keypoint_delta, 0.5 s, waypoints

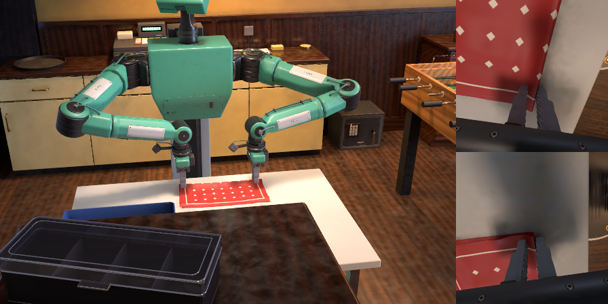R -178 932 1750, 0 100 1, -15 -1 99, 13. L 94 934 1786, 0 100 0, -16 0 99, 13. Base. Camera 954, 0 42 91, 100 1 0

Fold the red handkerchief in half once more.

R497488519502500487498499512 L498488520497500513501500488 B500500500
